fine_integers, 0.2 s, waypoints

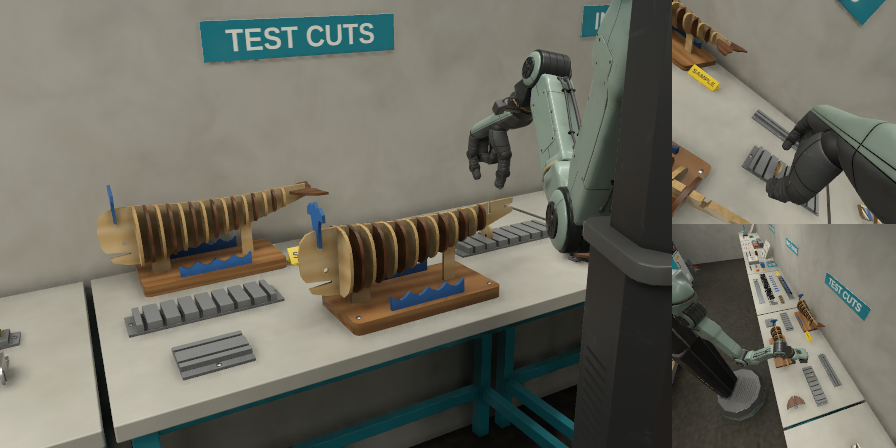R 660 37 999, 5 1 -100, 90 44 5, 34, tips 20 19 148, 20 93 150, 8 53 89, -14 49 79. Base. Camera -574 341 1307, 95 2 -31, 1 -100 -5
66016,3732,99854,16479,26285,607,3447,2013,1920,14844,1972,9292,14963,761,5263,8932,-1353,4851,7918,0,0,0

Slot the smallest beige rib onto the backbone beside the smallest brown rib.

70090,2223,97444,16588,26199,738,3438,2027,1908,14844,1973,9293,14960,738,5274,8970,-1351,4849,7850,-1,-1,1
